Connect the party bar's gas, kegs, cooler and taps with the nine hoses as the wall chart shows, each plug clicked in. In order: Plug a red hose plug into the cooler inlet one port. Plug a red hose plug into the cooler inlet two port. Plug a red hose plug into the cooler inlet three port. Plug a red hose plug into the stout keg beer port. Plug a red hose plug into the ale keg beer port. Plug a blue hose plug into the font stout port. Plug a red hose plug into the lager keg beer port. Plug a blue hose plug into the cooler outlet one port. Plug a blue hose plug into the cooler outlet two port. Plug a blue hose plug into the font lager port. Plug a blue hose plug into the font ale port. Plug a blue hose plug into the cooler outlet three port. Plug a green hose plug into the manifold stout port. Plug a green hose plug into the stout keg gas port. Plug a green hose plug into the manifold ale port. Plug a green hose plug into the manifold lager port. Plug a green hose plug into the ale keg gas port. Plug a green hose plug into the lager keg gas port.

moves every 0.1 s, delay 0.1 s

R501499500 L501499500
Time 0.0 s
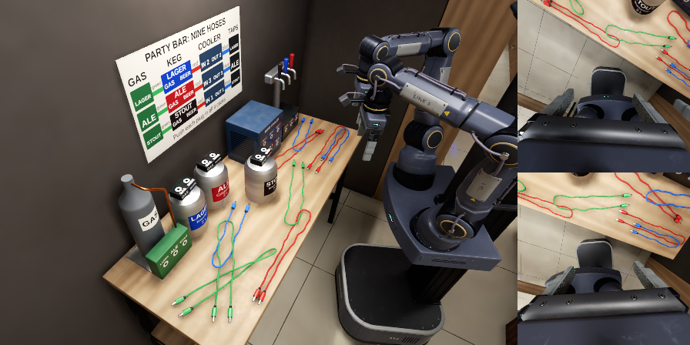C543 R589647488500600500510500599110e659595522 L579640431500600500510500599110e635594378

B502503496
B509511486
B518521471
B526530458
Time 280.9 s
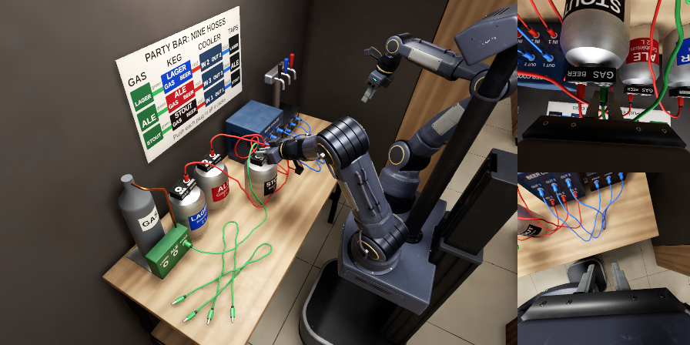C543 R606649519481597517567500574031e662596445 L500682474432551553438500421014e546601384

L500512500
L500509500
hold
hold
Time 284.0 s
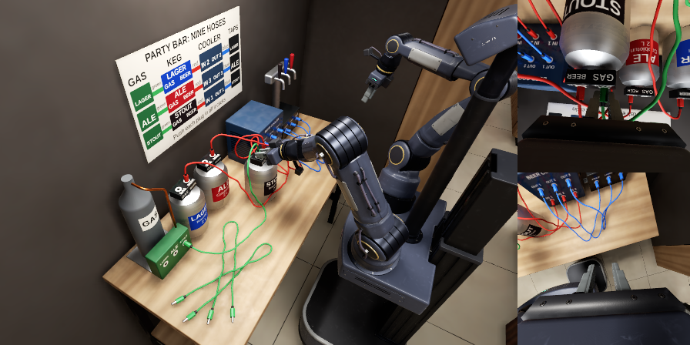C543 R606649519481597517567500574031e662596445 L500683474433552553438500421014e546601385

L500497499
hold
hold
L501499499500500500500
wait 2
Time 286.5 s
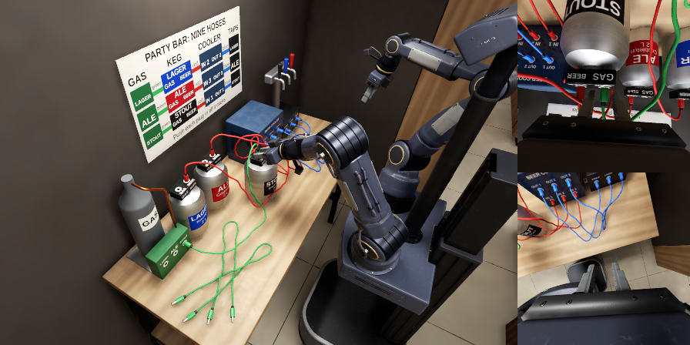C543 R606649519481597517567500574031e662596445 L500682474433553552438500421031e546601385

L519483485501499501500
L519484483500497500500
L516486482500492500500
L511490481500487500500
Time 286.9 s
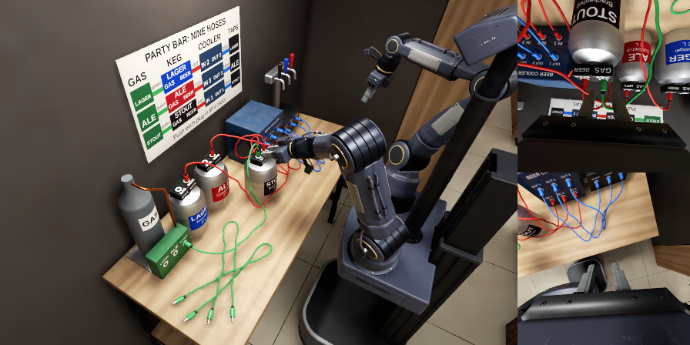C543 R606649519481597517567500574031e662596445 L508676467431552550441500419031e552597378

L508493477500484500500
L505495473500482499500
L502497470500480497500
L498499469499480495500
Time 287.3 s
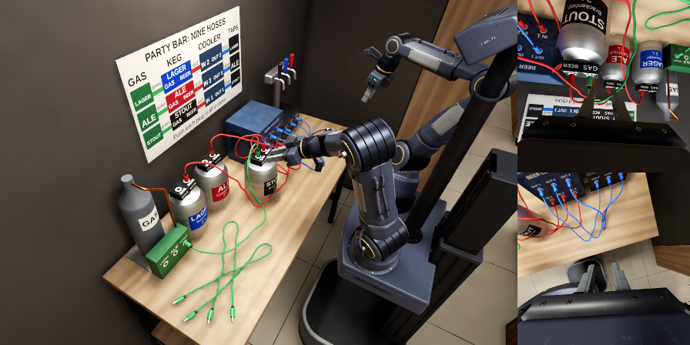C543 R606649519481597517567500574031e662596445 L511673456421554530465501406031e557595376

L496501468500481494500
L494502469501482494500
L493503469501481493500
L491504470502481493500
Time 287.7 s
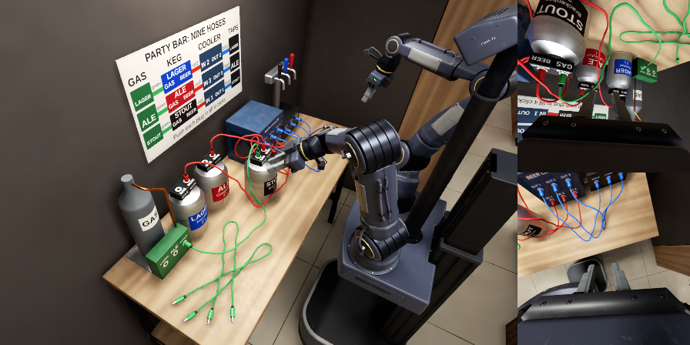C543 R606649519481597517567500574031e662596445 L509674444421560511489504401031e558595374

L490504471503482494500
L490504472504482495500
L490504473505482494500
L489504475505482495500
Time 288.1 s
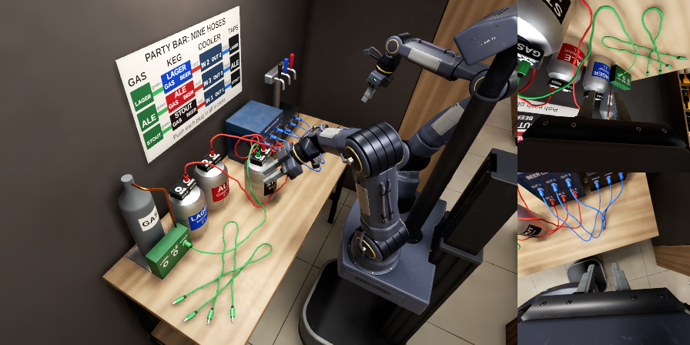C543 R606649519481597517567500574031e662596445 L504676431427568491520509403031e558595370

L488504476505482496500
L489505478505482496500
L488504478506482496500
L489504479507482496500
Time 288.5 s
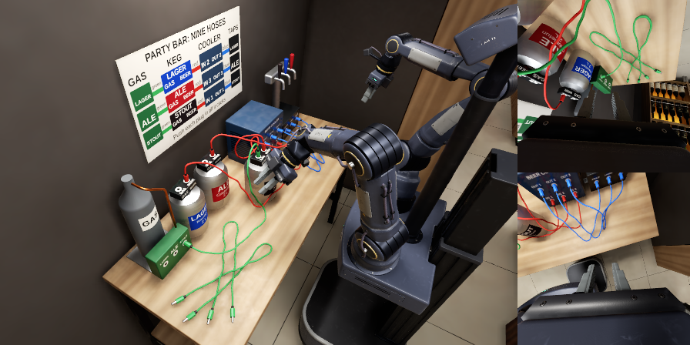C543 R606649519481597517567500574031e662596445 L499678421436574479546515413031e557595370

L488504480507482497500
L489504481507482498500
L489504482507483498500
L489504483507483498500
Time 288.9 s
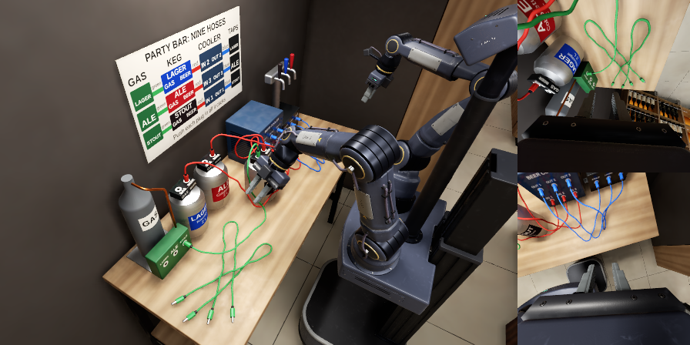C543 R606649519481597517567500574031e662596445 L494680414445578471566520428031e556596369

L489504484507482499500
L488504484507482499500
L489504484507482499500
L489505484507482499500
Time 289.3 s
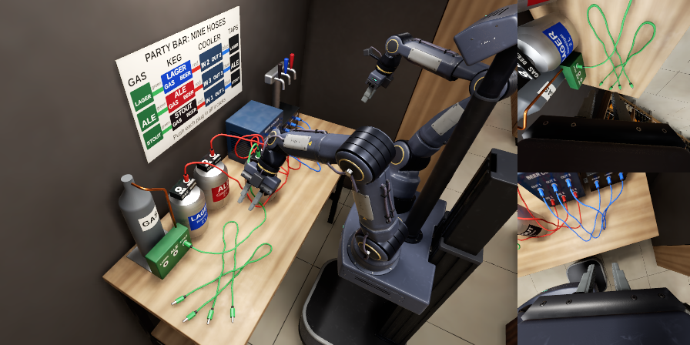C543 R606649519481597517567500574031e662596445 L489682407455583467583525450031e554597369

L489504486507482500500
L489504487507482500500
L489504486507482501500
L489505486507483501500
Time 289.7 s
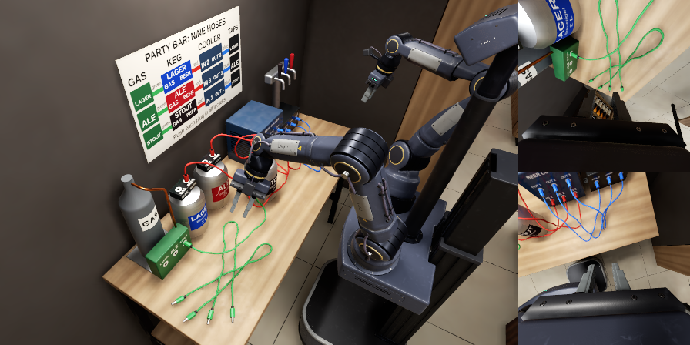C543 R606649519481597517567500574031e662596445 L483684400465587464594529481031e550598370

L489505487507483501500
L489505488507482501500
L490505488507482501500
L490504489507484501500
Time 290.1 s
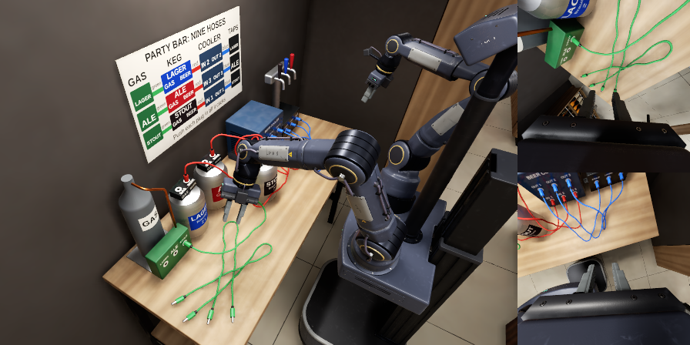C543 R606649519481597517567500574031e662596445 L478687395474590466595531509031e547600370

L494502493505490501500
hold
L501499499
hold
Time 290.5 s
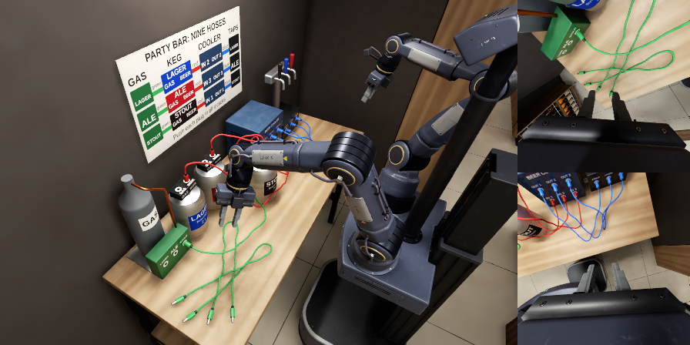C543 R606649519481597517567500574031e662596445 L476688393476592467593531519031e546600370

hold
hold
L496502495503492501500
L491504491506485502500
L488506489507482502500
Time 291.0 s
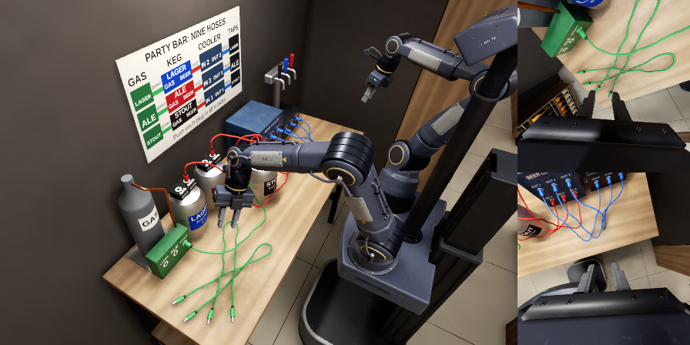C543 R606649519481597517567500574031e662596445 L475688392478592468591531527031e546600370

L489506489507482502500
L489506489507483503500
L488506489508483503500
L488507489508483503500
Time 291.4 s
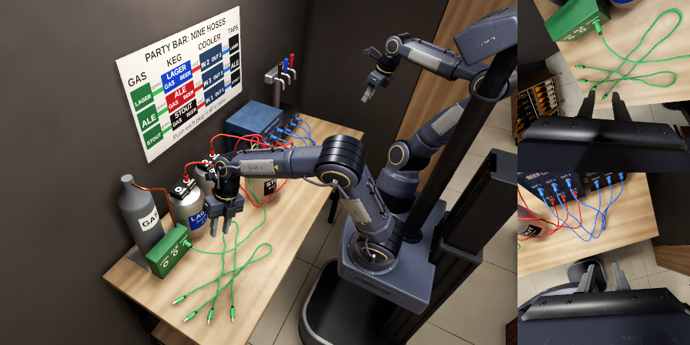C543 R606649519481597517567500574031e662596445 L469691387483595474577530556031e542603369

L488507488507482504500
L488507489507483504500
L488507489508483504500
L487508489508483505500
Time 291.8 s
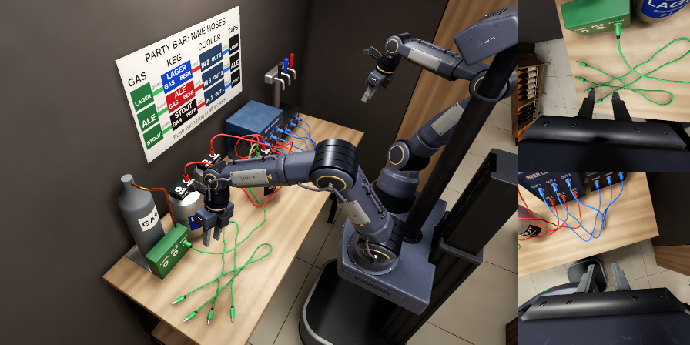C543 R605649519481597517567500574031e662596445 L463695382483597480558526577031e539605369

L488508489507483505500
L488508488506483506500
L487508488507483506500
L487510488507482506500
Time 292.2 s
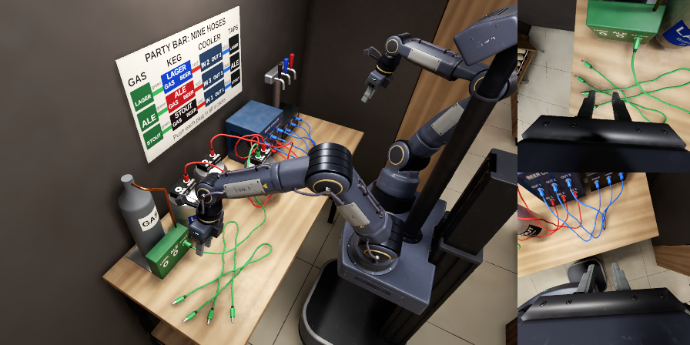C543 R605649519481597517567500574031e662596445 L458698378481597485538522590031e537606368

L486511488506483507500
L486511489506484507500
L486511487506483507500
L487511488505483507500
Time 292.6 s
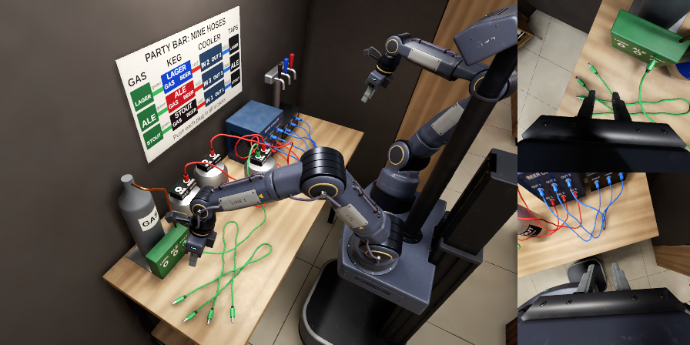C543 R605649518481597517567500574031e662596445 L452704373475596488511515598031e534608368

L487512487504483508500
L487514487504483509500
L488515487504483508500
L488516488503483507500
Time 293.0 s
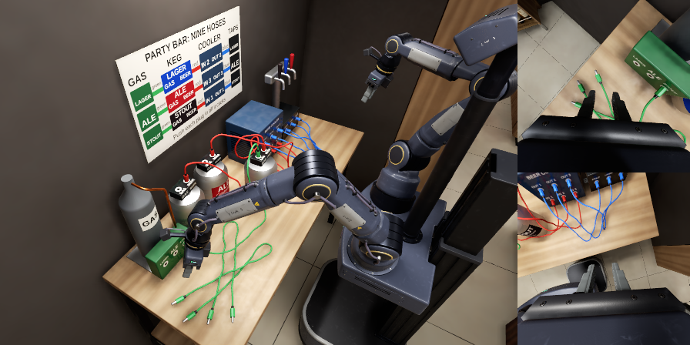C543 R605649518481597517567500574031e662596445 L445710366467593487481507598031e529612369

L488518487502482507500
L490520488502482506500
L492521489502481504500
L494523491502482502500
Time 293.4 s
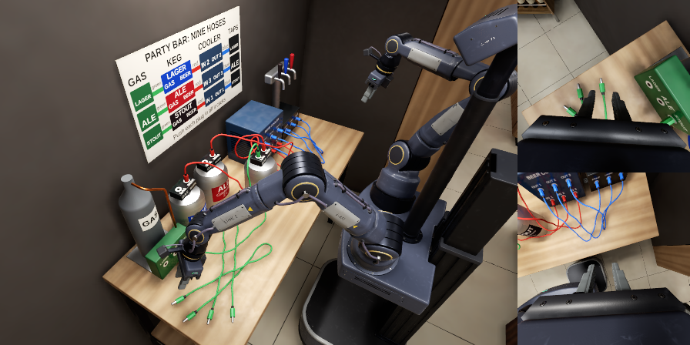C543 R605649518481597517567500574031e662596445 L441718362464591481458502591031e525616373

L496523494501484502500
L499522497501490501500
L501518499
L501510499500499500500
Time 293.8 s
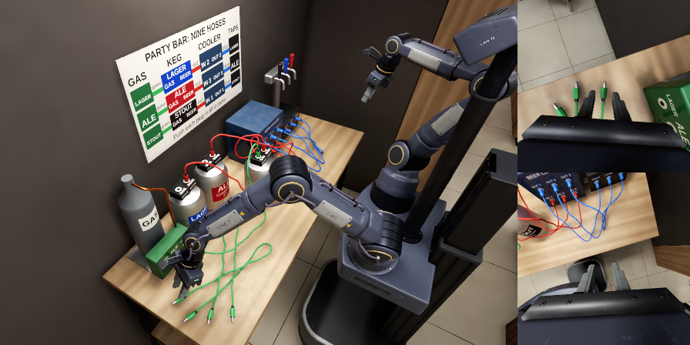C543 R605649518481597517567500574031e662596445 L439729359467591476441500581031e518625379

L501503500
hold
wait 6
L501498500
hold
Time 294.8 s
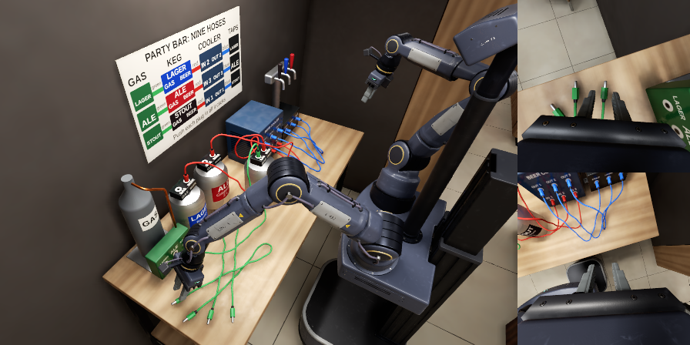C543 R605649518481597517567500574031e662596445 L439730359467591476441500581031e517625379

hold
hold
L500508501499500501500
L499516501499499501500
L500516502
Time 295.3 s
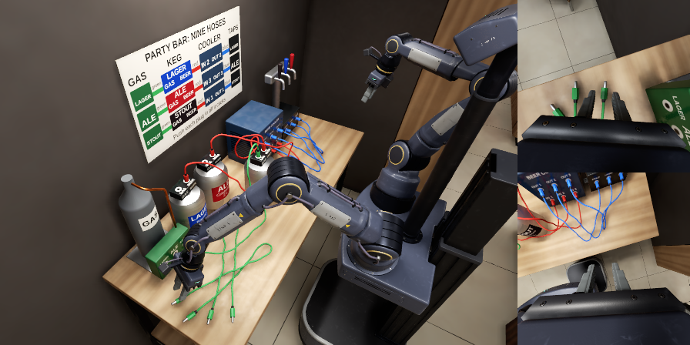C543 R606649518481597517567500574031e662596445 L439732360466591475441500581031e516628381

L500509500
L501506500500500501500
L501505500
L501506500
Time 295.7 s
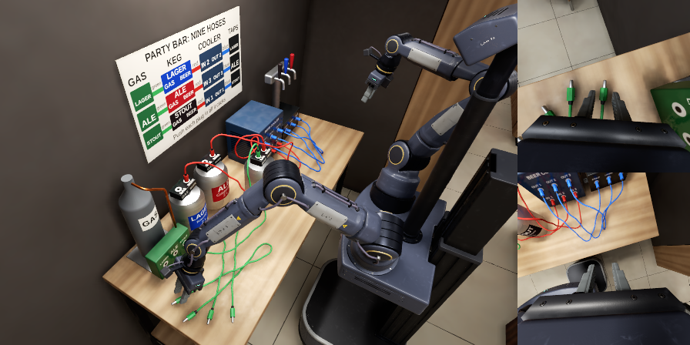C543 R606649518481597517567500574031e662596445 L438737360466590475440500580031e514630382

L501506500
L501505500
L501504500
L501503500
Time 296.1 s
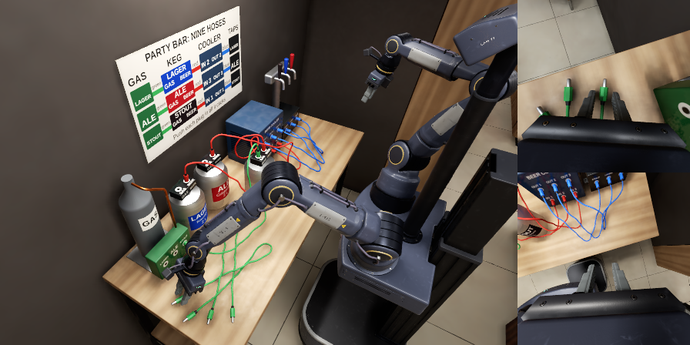C543 R605649518481597517567500574031e662596445 L438739360466590475440500580031e514631382

hold
hold
L501499499500500500469
hold
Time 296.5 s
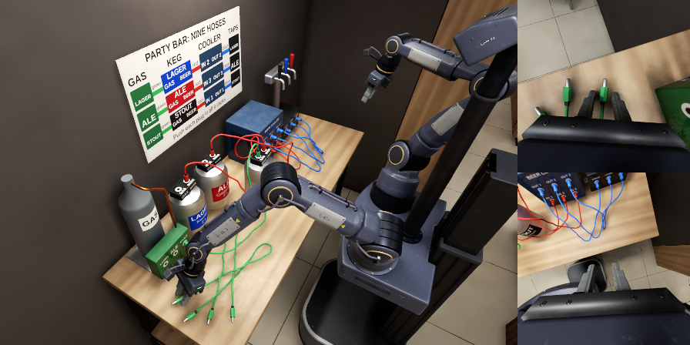C543 R605649518481597517567500574031e662596445 L438740360466590474440500580031e513632382

hold
hold
hold
hold
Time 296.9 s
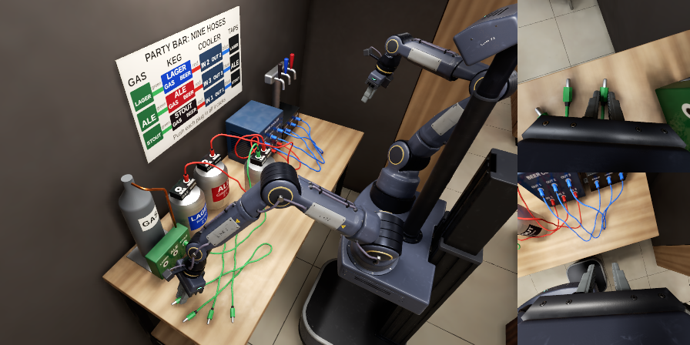C543 R605649518481597517567500574031e662596445 L438740360466590475440500580015e513632382

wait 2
L501489500
L501478501
L501472502500503500500
L501471504500506500500
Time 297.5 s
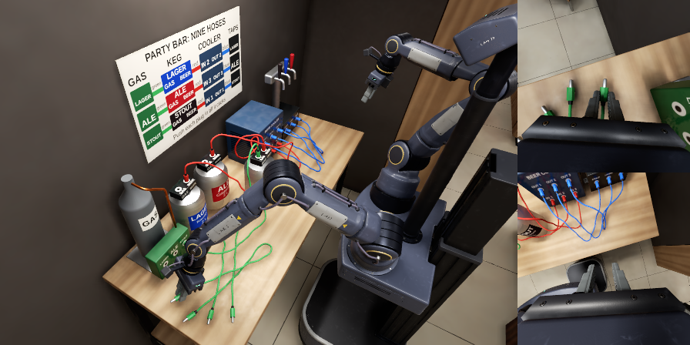C543 R605649518481597517567500574031e662596445 L438735360466590475441500581015e515629382

L501472509501511500500
L502475515501516500500
L504479518502518501500
L504482521502519501500
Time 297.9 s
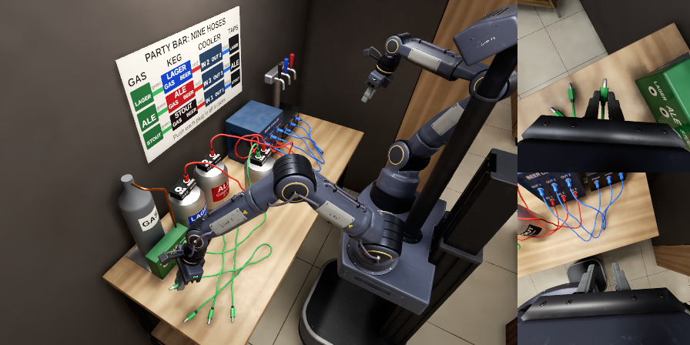C543 R605649518481597517567500574031e662596445 L439724365461591483457499590015e520621377

L504485521502519500500
L505488521501519500500
L506492520501519500500
L507495518501519499500
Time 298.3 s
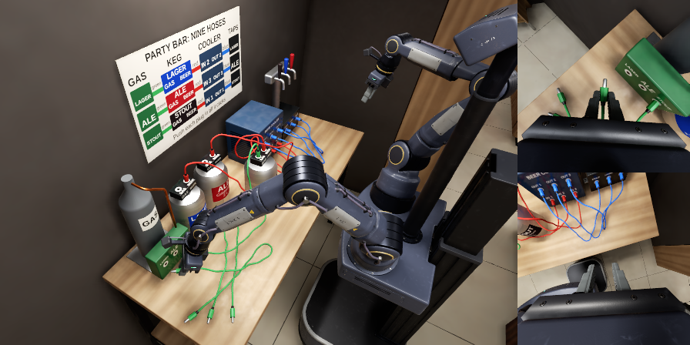C543 R606649518481597517567500574031e662596445 L441718375458591498487497599015e526616368

L507499517500519499500
L507502515500519500500
L507507513499519500500
L507509511499519500500
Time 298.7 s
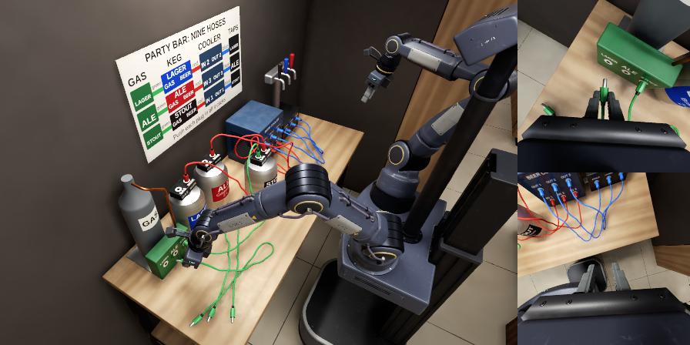C543 R605649518481597517567500574031e662596445 L443719381459591509516498599015e526617362

L506513509499519500500
L505514507499518500500
L504513505499516500500
L502511504499514500500
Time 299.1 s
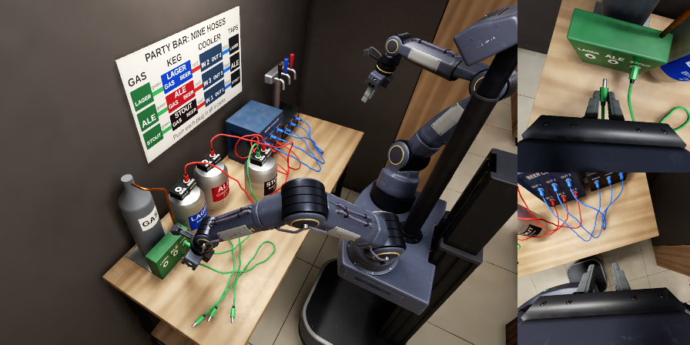C543 R605649518481597517567500574031e662596445 L445725385462591517539499592015e524620357

L496506505499510500500
L492501506
L494499504500501500500
hold
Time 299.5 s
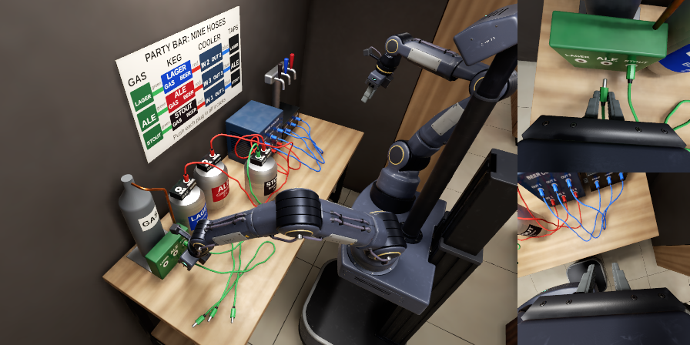C543 R605649518481597517567500574031e662596445 L442727387465591520550500587015e521625355

hold
hold
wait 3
L500499501
L498499502500501501500
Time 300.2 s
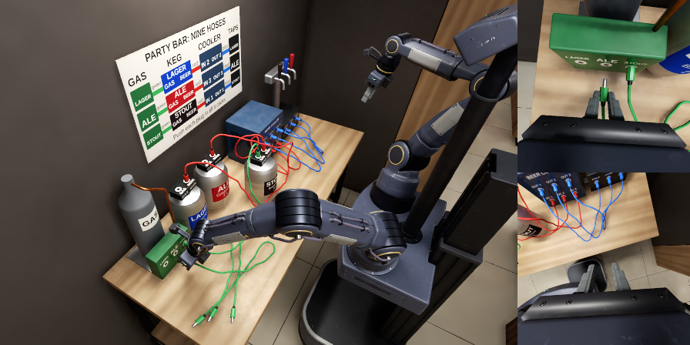C543 R605649518481597517567500574031e662596445 L442727387465591520550500587015e521625354

L496499503
L496499503500500501500
L496499503
L496499503501500501500
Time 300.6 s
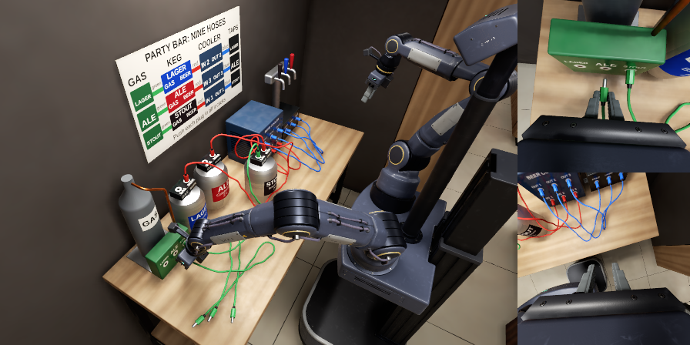C543 R605649518481597517567500574031e662596445 L441727388464591521550500586015e520626355

L496499503
L496499503
L496499503
L496499503
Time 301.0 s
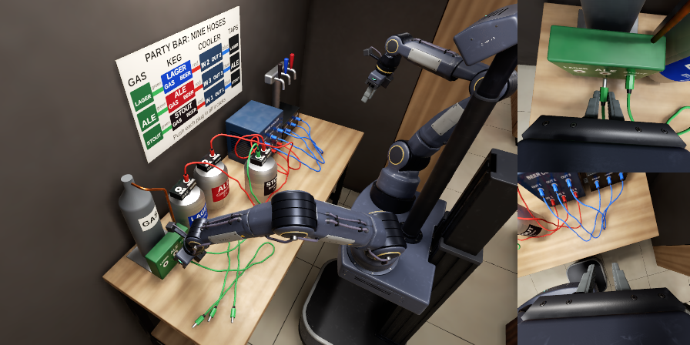C543 R605649518481597517567500574031e662596445 L439727389463591522550500586015e519627355

L496498503
L496498503
L496499503
L496499503
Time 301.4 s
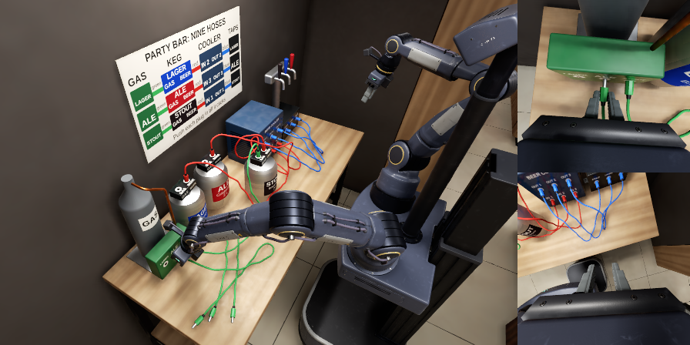C543 R605649518481597517567500574031e662596445 L436727390463591521550500586015e518628357

L495498504500500501500
L495498504
L495498504
L495498504
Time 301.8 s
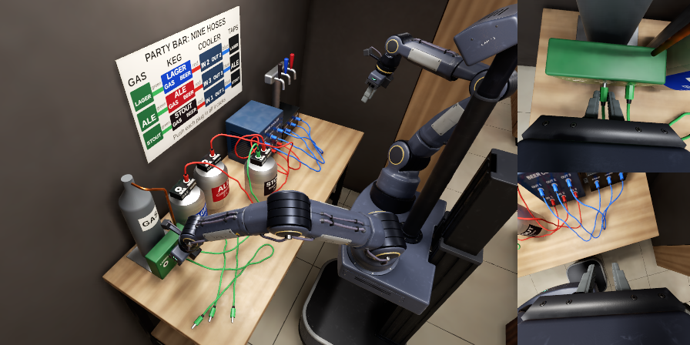C543 R605649518481597517567500574031e662596445 L435728391464591521550500587015e516630358

L493499505e496506499
L492499505
L493499505
hold
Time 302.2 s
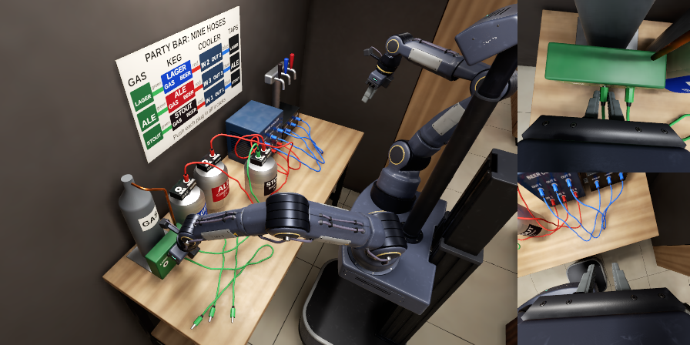C543 R606649518481597517567500574031e662596445 L433728392464591521550500586015e515631358

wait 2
L499499502
L501499500
L503499500
L503499499
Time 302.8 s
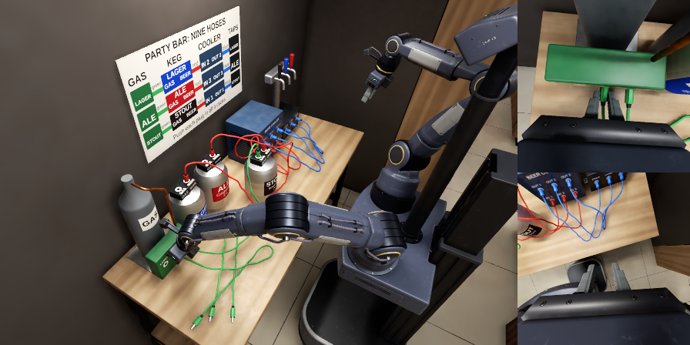C543 R605649518481597517567500574031e662596445 L433728392464591521550500586015e516631358

hold
hold
L503499500500500500516
hold
hold
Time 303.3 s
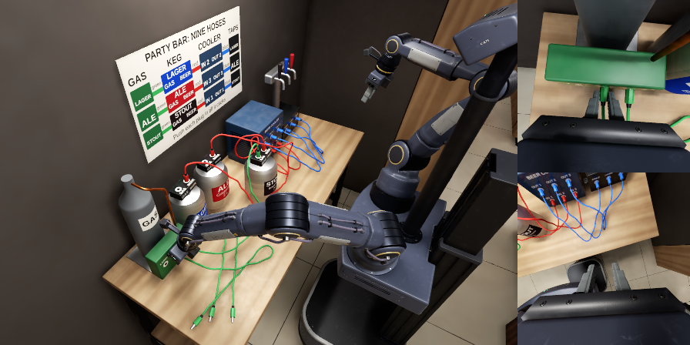C543 R605649518481597517567500574031e662596445 L433728392463590521550500587015e516631357

hold
hold
hold
hold
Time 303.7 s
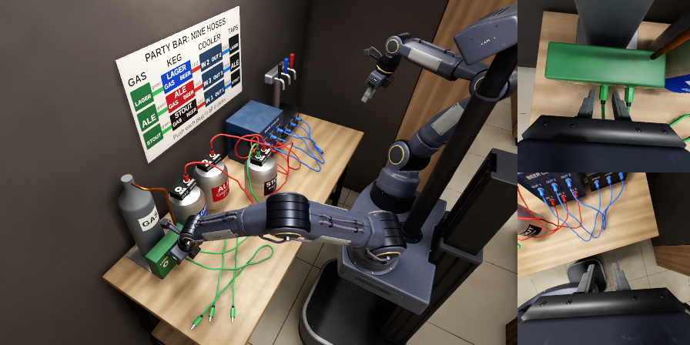C543 R605649518481597517567500574031e662596445 L434728392463590521550500586031e516630357

L501499500
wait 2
L505490498
L509479495
L512471493500499500500
L514469492500496500500
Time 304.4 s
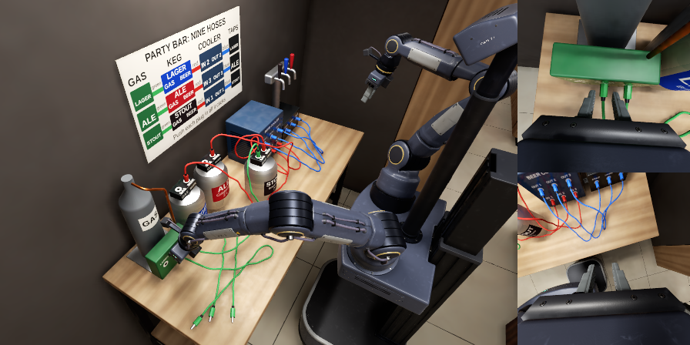C543 R605649518481597517567500574031e662596445 L435724391463590521550500587031e519627356

L517465489500490499500
L520464487500485499500
L522465484500482499500
L523468483501481499500
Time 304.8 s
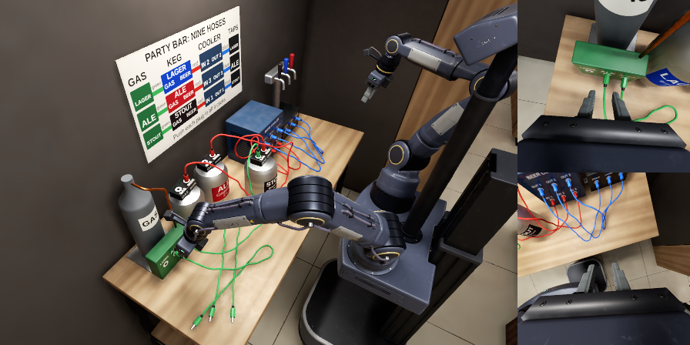C543 R606649518481597517567500574031e662596445 L443708386460591515535500594031e532612357

L523471482501480498500
L524475482501481498500
L523479483501481498500
L522482483501481498500
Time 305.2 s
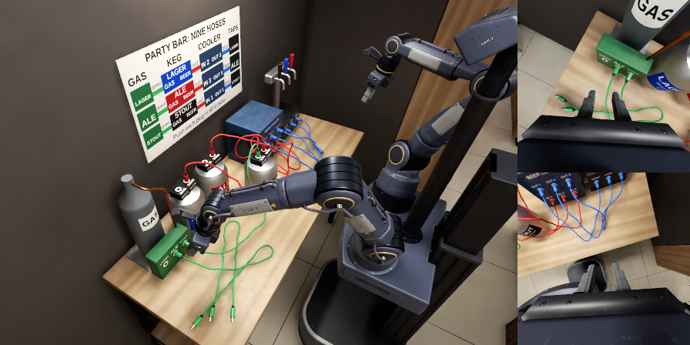C543 R605649518481597517567500574031e662596445 L452697379460591506510498599031e541605358

L522485483501480499500
L521488483501481499500
L520491484501481499500
L520494484500480499500
